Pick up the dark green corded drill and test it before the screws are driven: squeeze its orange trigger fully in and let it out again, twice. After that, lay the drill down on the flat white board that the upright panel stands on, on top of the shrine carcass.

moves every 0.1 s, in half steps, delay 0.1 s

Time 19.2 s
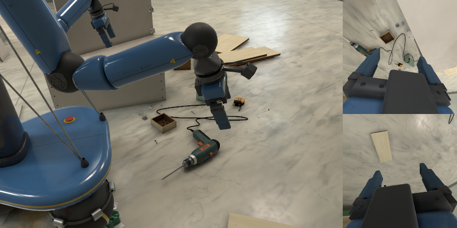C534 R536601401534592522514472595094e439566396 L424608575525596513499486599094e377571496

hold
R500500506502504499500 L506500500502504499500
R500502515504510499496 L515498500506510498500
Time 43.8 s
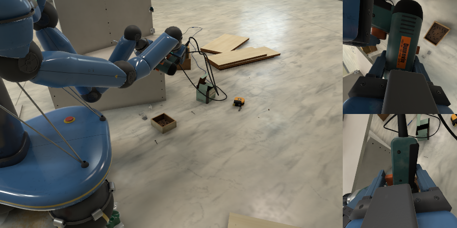C534 R502630571501572570587534464067e455601465 L478634568535579550450561439060e406644515

R499496498499502498490
R500496500499502498490
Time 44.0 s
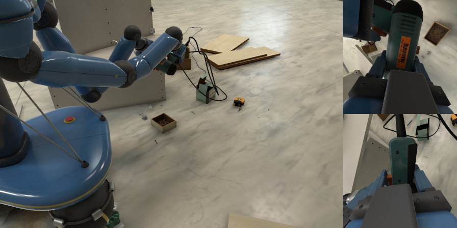C534 R502630571501572570587534464063e456600465 L478634568535579550450561438060e406644515

R498498501500500500490
hold
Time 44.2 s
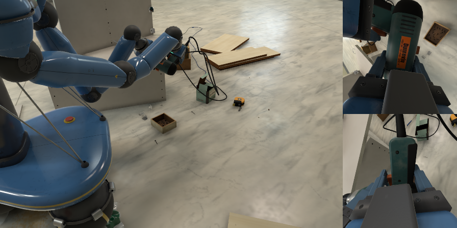C534 R502630571501572570587534463063e455601465 L478634568536579550450561438060e406644515

L499490498
hold
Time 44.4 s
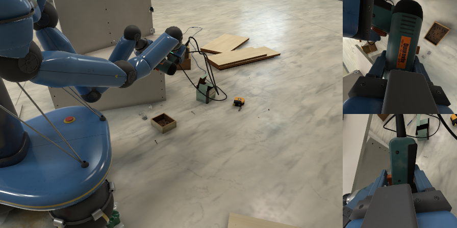C534 R502630571501572570587534464063e455601465 L478634568536579550450561438060e406644515

hold
hold
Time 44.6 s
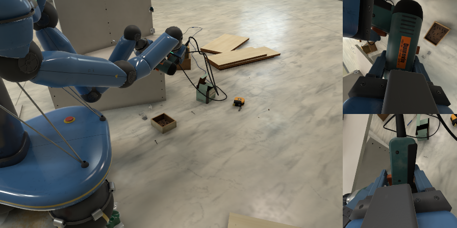C534 R502630571501572570587534464063e455601465 L478634568536579550450561438060e406644515

hold
hold
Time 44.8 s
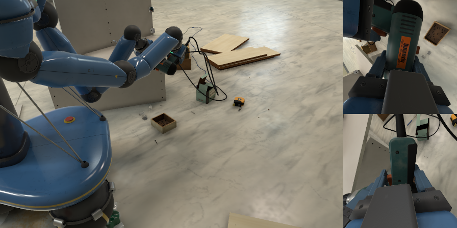C534 R502630571501572570587534464063e455601465 L478634568536579550450561438060e406644515

hold
R498496501
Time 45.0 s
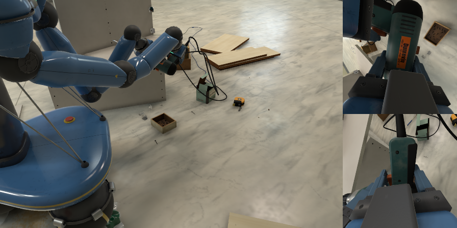C534 R502630571501572570587534464063e455601465 L478634568536579550450561438060e406644515

hold
hold
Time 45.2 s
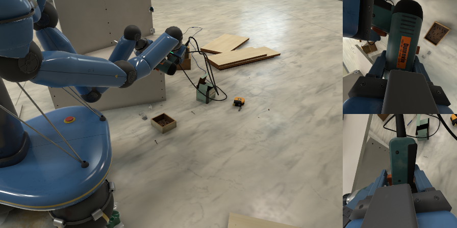C534 R502630571501572570587534464063e455600465 L478634568536579550450561438060e406644515

hold
R500498500499502498527
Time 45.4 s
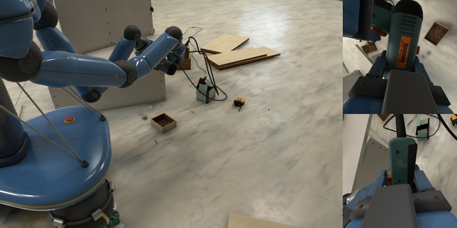C534 R502630571501572570587534464063e455600465 L478634568536579550451561438060e406644515

hold
L499490498503500497500
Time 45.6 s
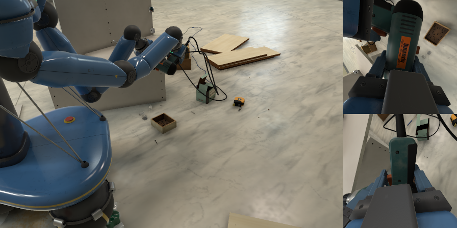C534 R502630571501572570587534464063e455600465 L478634568536579550451561438060e406644515

hold
hold
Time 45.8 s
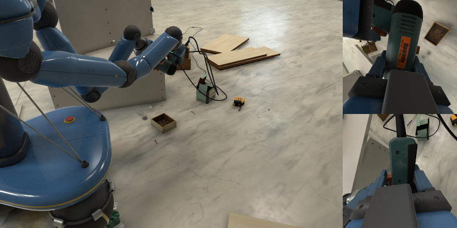C534 R501630571501572570587534464070e455600465 L478634568536579550450561439060e406644515

R501496498500500500500
R499496498
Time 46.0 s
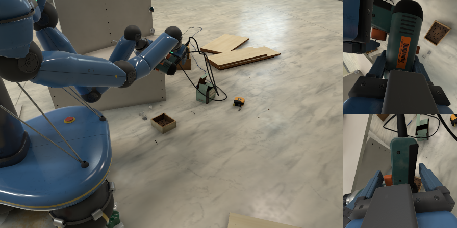C534 R502630571502572570587534463090e455601465 L478634568535579550450561439060e406644515

hold
R498498501500500500460
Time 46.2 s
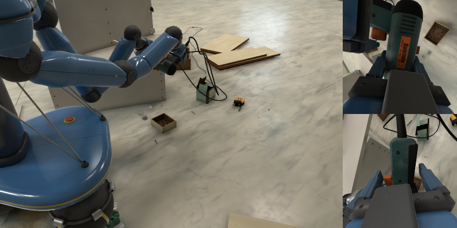C534 R502630571501572570587534463090e455600465 L478634568535579550450561439060e406644515

R500498500500500500460
R500496500500500500460
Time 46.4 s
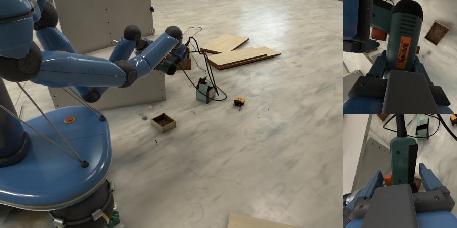C534 R502630571501572570587534463090e455600465 L478634568535579550450561439060e406644515

hold
R499496498499500498460
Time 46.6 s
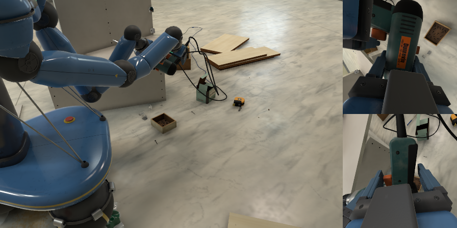C534 R502630571501572570587534463078e455600465 L478634568535579550450561439060e406644515

R498496499500500500490
R498496501502500499490
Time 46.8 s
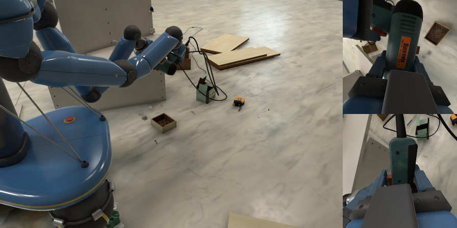C534 R502630571501572569587534463063e456600465 L478634568536579550450562439060e406644515

R500496500501500498490
R499498498499500498490
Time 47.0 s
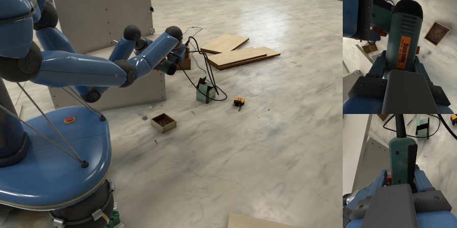C534 R502630571501572570587534464063e456600465 L478634568536579550450562439060e406644515

hold
hold
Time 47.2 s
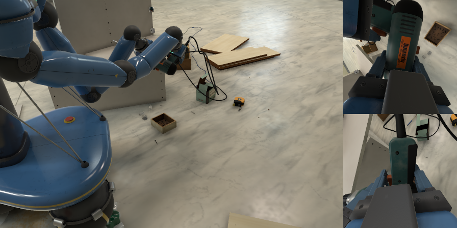C534 R502630571501572570587534464063e455600465 L478634568536579550451562439060e406644515

hold
hold
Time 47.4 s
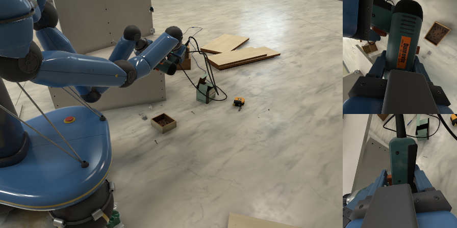C534 R502630571501572570587534464063e456600465 L478634568536579550450562439060e406644515

hold
hold
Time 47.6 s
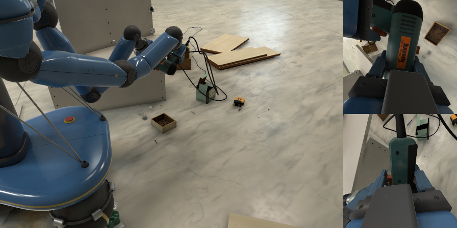C534 R502630571501572570587534464063e456600465 L478634568536579550450562439060e406644515

hold
hold
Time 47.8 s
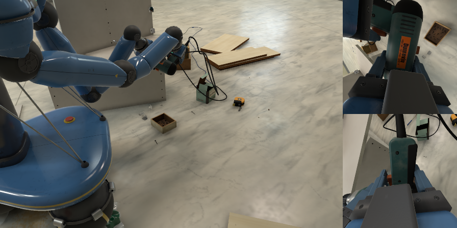C534 R502630571501572570587534464063e456600465 L478634568536579550450562439060e406644515

hold
R498496501499500498527
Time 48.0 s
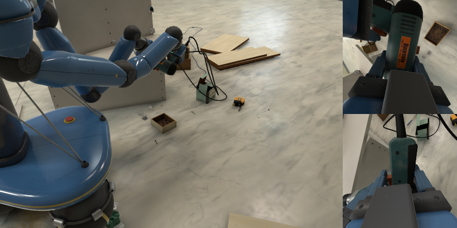C534 R502630571501572570587534464063e456600465 L478634568536579550450562439060e406644515

hold
hold
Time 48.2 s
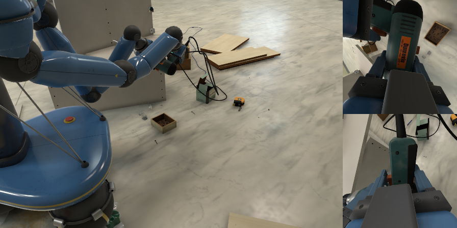C534 R502630571501572570587534463063e456600465 L478634568536579550451562439060e406644515

R501498498
hold
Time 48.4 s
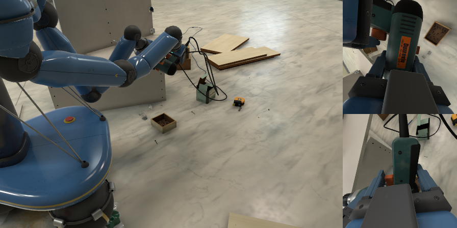C534 R501630571501572569587534464083e455600466 L478634568535579550450561439060e406644515

hold
hold
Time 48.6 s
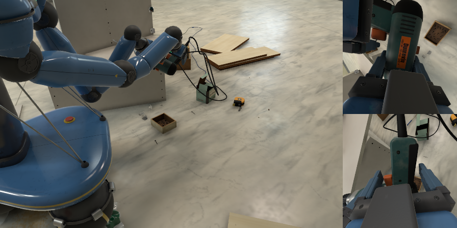C534 R502630571501572569587534463090e455600465 L478634568535579550450561439060e406644515

R499494496
R500490492
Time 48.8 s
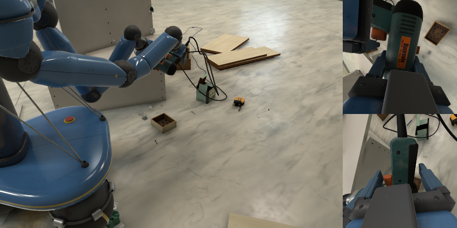C534 R502630571501572569587533463090e455600465 L478634568535579550450561439060e406644515

R499480484
R498470473
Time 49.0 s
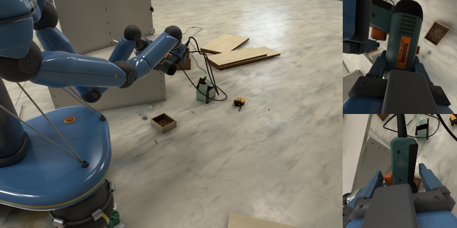C534 R502629570502572569587533463090e455601465 L478634568535579550450561439060e406644515

R500458458
R504446441
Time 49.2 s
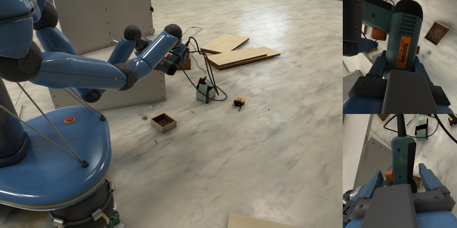C534 R502626567502572569587533463090e455603464 L478634568535579550450561439060e406644515

R518454426 L501488504
R538478416 L504484515500500494500
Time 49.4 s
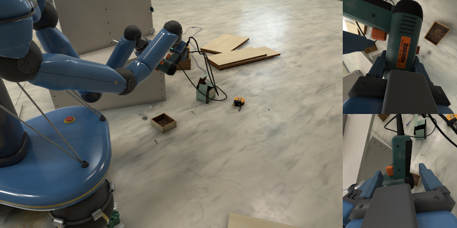C534 R502621561502572569587533463090e456607461 L478634568535579550450561439060e406644515

R550498408 L510476535497498490500
R552508408 L516466554495494489500
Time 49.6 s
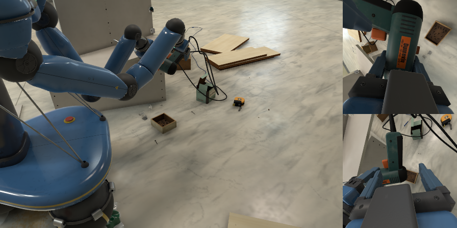C534 R506618552502572569587533463090e458610456 L478633569536579550450561438060e407644516

R547510405499498498500 L523460570491492484500
R540510401 L528456583489488476500
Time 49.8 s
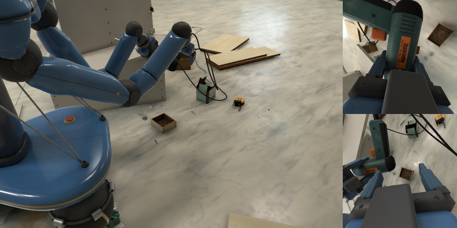C534 R512619542502572569587533463090e460613451 L480631575537580548453560436060e411642520

R533504399501500498500 L524458591486484475500
R526498397 L519460594483482476500
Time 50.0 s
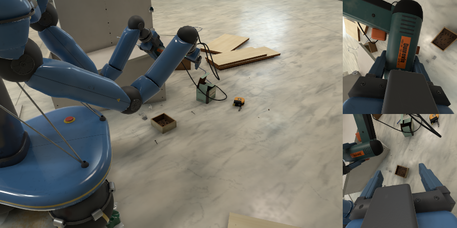C534 R516620531502572569587532464090e462617445 L483627585540579546460560431060e415639527

R522496404 L509466595479482479500
R525498416 L497472597478480481500
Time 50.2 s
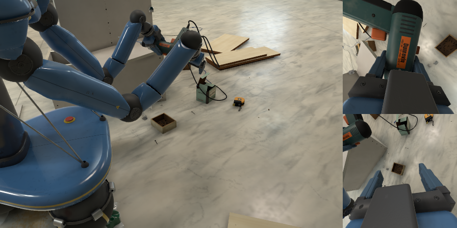C534 R519620520503571570588532464090e463620438 L486624595543580542469557424060e418635535

R523500437499498498500 L482480597479476485500
R515500460 L472484596478476490500
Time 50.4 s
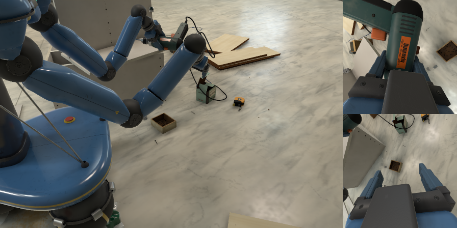C534 R522620510503571570588532464090e464622434 L486623606544581538478550416060e419630543

R506498479 L460490591477476492500
R502498491 L448494586477476494500
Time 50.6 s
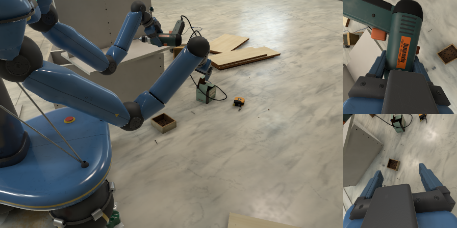C534 R524621506503572570588531464090e464623431 L483622617543584534488542410060e419625551

L440500580479476498500
L433504576477476500500
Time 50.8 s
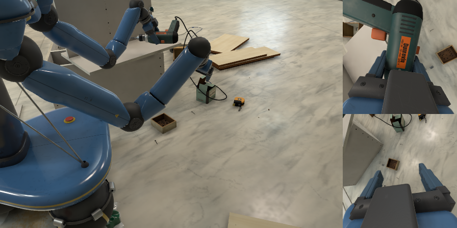C534 R524621505503572570588531464090e465623431 L477623627540587529496533406060e418621558

L430508566478476502500
L429510556480478504500
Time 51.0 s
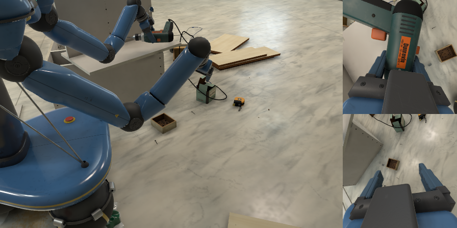C534 R524621505503572570588531464090e465623431 L470625635537590523505523403060e416616564

L437514541484484503500
L448518530490488501500
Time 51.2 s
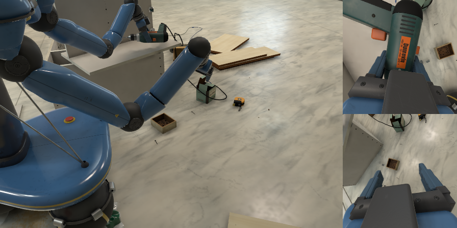C534 R524621505503572570588531464090e465623431 L462627642532593517513514402060e413612569

L464520519493492498500
L478520511494494493500
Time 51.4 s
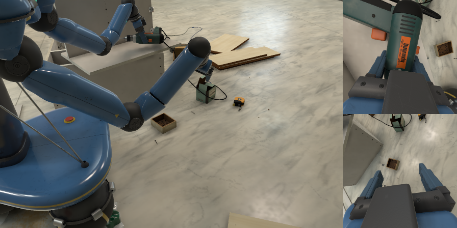C534 R524621505503572570588531464090e465623431 L456631645530594513517508402060e410611572

L488514503495496489500
L496508499496498487500
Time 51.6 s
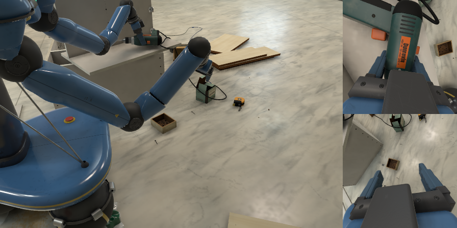C534 R524621505503572570588531464090e465623431 L454634647532594510519505402060e408611572

L498502501498500486500
L500496500499500490500
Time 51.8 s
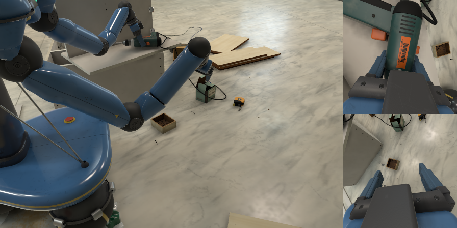C534 R524621505503572570588531464090e465623431 L454636647535593509520502402060e407612572

L499492498
hold
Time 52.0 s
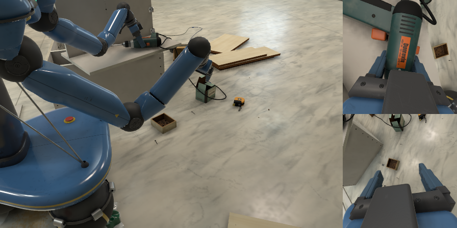C534 R524621505503572570588531464090e465623431 L454638647539592507519499402060e405612572

hold
hold
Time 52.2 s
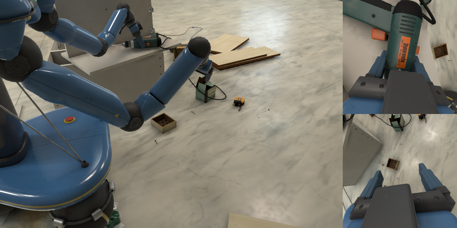C534 R524621505503572570588531464090e465623431 L454638647539592507519499402060e405612572

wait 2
R501498498 L500486500502500499500
L500484500
hold
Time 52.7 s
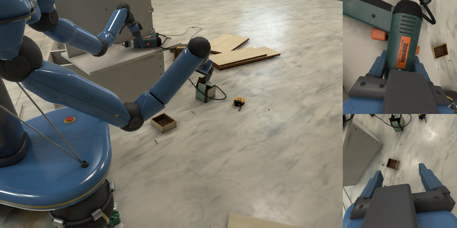C534 R525621505503572570588531464090e465623431 L454637647538592507519499402060e406612572

hold
hold
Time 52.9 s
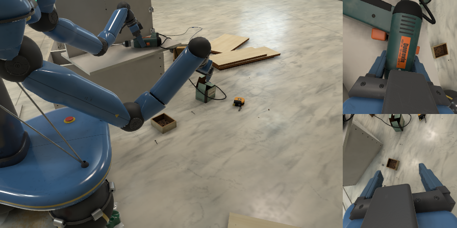C534 R525621504503572570588531464090e465623431 L454637647538592507519499402060e406612573

L500496500502500499534
hold
hold
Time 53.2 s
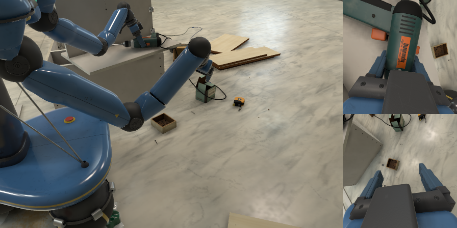C534 R525621504503572570588531464090e465623431 L454637647538592507519499402060e406612573

hold
hold
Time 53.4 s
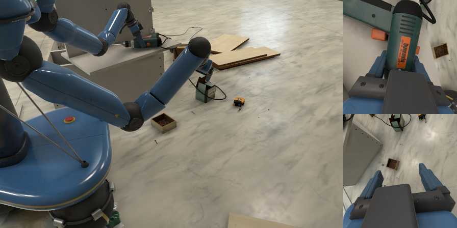C534 R525621504503572570588531464090e465623431 L454637647538592507519500402063e406612572

hold
hold
